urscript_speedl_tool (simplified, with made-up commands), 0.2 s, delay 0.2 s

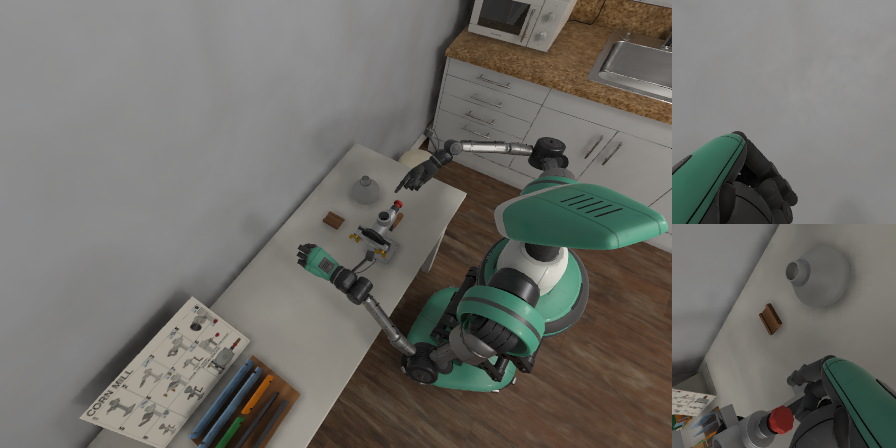R 166 1015 747, -59 1 -80, -47 81 36, 71, tips 15 -11 123, 16 105 124, 6 44 81, -10 40 66, -22 39 59. L -182 922 466, -61 52 60, 52 83 -20, 0, tips 21 -44 80, 17 -48 124, 6 -44 75, -10 -40 66, -22 -39 59. Base. Camera 1257, -8 86 51, 100 9 0

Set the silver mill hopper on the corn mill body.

right: speedl(in_tool([0.020, -0.007, -0.014, -0.06, 0.01, -0.12]), a=5)
right: rq_move(79)
right: set_thumb([-0.005, 0.039, 0.003])
right: set_index([-0.004, -0.025, 0.004])
right: set_middle([0.000, 0.000, 0.000])
right: set_ring([0.000, 0.000, 0.000])
right: set_little([0.000, 0.000, 0.000])
left: speedl(in_tool([0.000, 0.000, 0.000, 0.00, 0.00, 0.00]), a=5)
left: rq_move(255)
left: set_thumb([0.000, 0.000, 0.000])
left: set_index([0.000, 0.000, 0.000])
left: set_middle([0.000, 0.000, 0.000])
left: set_ring([0.000, 0.000, 0.000])
left: set_little([0.000, 0.000, 0.000])
set_base([0.000, 0.000, 0.00])
